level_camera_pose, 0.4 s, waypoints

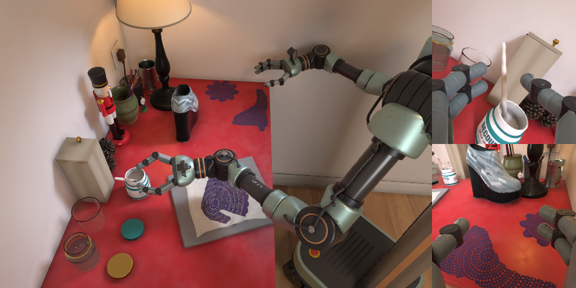R 179 763 1035, -94 19 -27, -27 0 96, 80, tips 0 -49 145, 12 48 147, -12 48 147. L -210 741 548, -99 2 -15, -14 -46 88, 38, tips 0 28 145, 12 -27 147, -12 -27 146. Camera 889, 0 74 67, 100 0 0
R545691509406519473473500596080t500500500i500500500m500500500 L448685387401502485486454588038t500500500i500500500m500500500

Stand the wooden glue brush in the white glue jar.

Rt500499500i500501500 L462679389401502485486454588038
